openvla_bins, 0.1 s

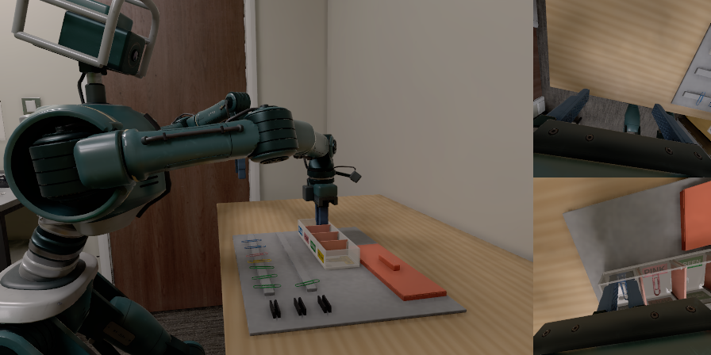R 140 130 906, 3 99 15, 15 15 -98, 15. L -81 -18 1093, 2 99 16, 16 16 -98, 110. Base. Camera 305, -2 -99 -16

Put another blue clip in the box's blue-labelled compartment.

125 119 125 128 127 128 36 128 128 128 128 128 128 255 128 128 128
